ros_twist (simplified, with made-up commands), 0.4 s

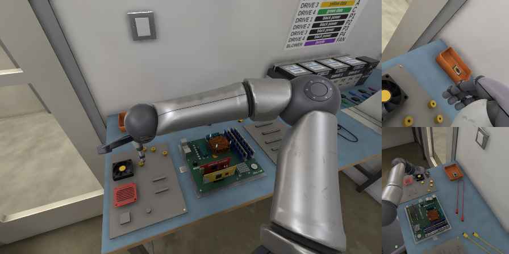R 491 -81 86, 2 7 -100, 99 -15 1, 68, tips 12 -1 104, 17 79 105, 4 79 105, -11 80 102. Base. Head -30 42. Camera 123 -43 476, 64 -37 -67, -50 -87 0

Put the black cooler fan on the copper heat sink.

twist: {linear: {x: 0.034, y: 0.134, z: -0.062}, angular: {x: 0.03, y: -0.02, z: -0.01}}
gripper: {position: 0.068}
thumb: {thumb_x: 0.000, thumb_y: 0.000, thumb_z: 0.000}
index: {index_x: 0.000, index_y: 0.000, index_z: 0.000}
middle: {middle_x: 0.000, middle_y: 0.000, middle_z: 0.000}
ring: {ring_x: 0.000, ring_y: 0.000, ring_z: 0.000}
cmd_vel: {linear: {x: 0.000, y: 0.000}, angular: {z: 0.000}}
head: {pan: 0.00, tilt: 0.00}
